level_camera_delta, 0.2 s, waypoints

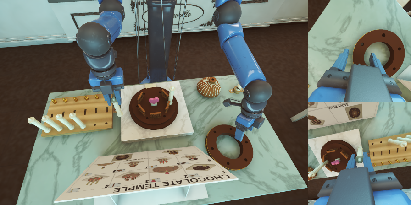R -139 440 286, 1 99 -14, -99 -1 -13, 24. L 386 596 226, 21 94 -27, -79 0 -61, 66. Base. Camera 635, 0 85 53, 100 -1 0

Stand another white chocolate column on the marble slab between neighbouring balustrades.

R554487503500500499495 L500500500 B500500500
